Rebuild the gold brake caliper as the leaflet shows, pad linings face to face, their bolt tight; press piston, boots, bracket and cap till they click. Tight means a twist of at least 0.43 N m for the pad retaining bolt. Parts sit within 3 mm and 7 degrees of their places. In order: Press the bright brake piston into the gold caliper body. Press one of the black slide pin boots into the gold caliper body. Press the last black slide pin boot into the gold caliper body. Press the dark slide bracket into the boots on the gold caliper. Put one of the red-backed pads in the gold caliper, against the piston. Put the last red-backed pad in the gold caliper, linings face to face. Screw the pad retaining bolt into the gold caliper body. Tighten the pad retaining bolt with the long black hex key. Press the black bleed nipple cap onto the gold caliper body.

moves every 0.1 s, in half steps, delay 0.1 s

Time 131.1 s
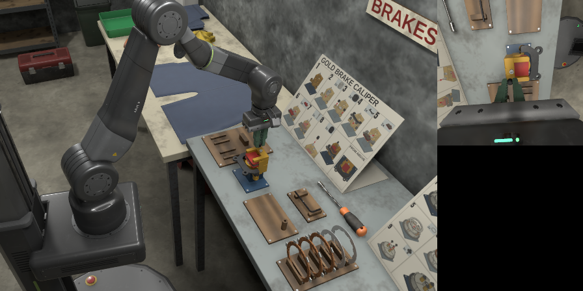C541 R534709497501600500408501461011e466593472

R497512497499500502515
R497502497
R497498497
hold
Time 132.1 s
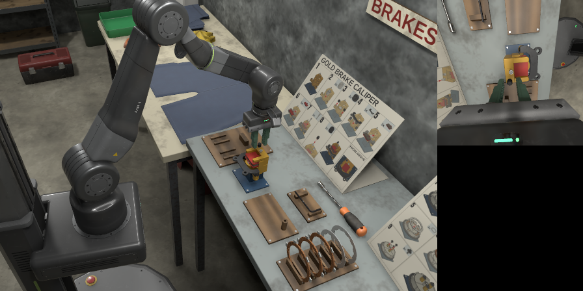C541 R534709497500600500408500461026e466592472

R490436484500500500540
R482428471500500500540
R477432467500500500540
R478444469500500500540
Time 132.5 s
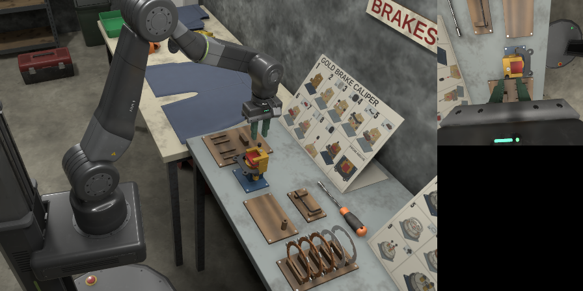C541 R532696494500600500408500461026e459588467

R486458477500500500540
R490472484500500500540
R494486491500500500540
R497496497500500500540
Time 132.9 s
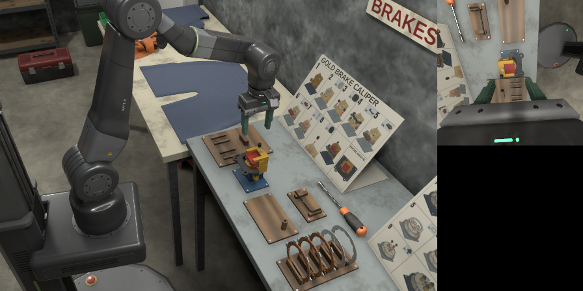C541 R529687489500600500408500461066e452584461

R498500499500500500540
R498500500500500500523
hold
hold
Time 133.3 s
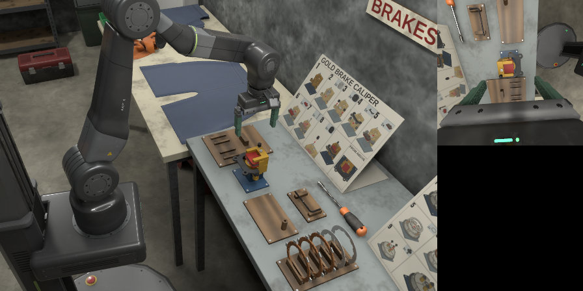C541 R528686489500600500408500461106e452583461

hold
hold
hold
hold
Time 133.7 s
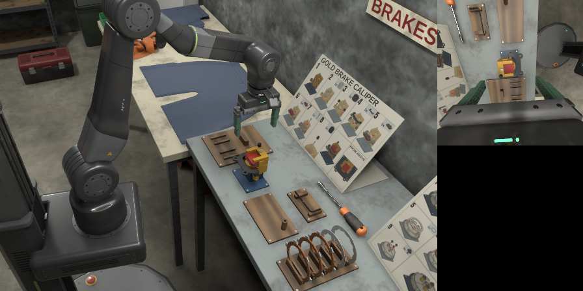C541 R529686489500600500408500461110e452584461

hold
hold
hold
hold
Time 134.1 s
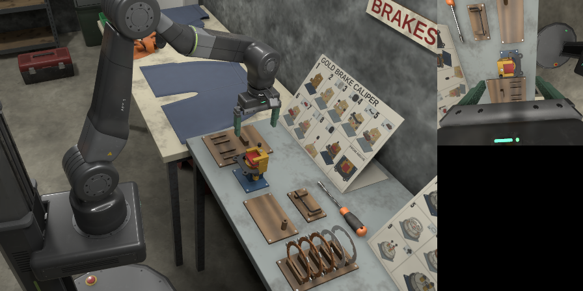C541 R529686489500600500408500461110e452584461

hold
hold
hold
hold
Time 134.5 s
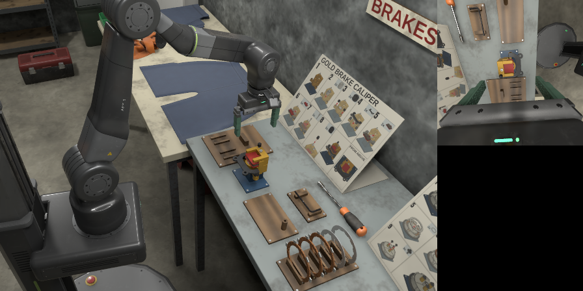C541 R529686489500600500408500461110e452584461

done
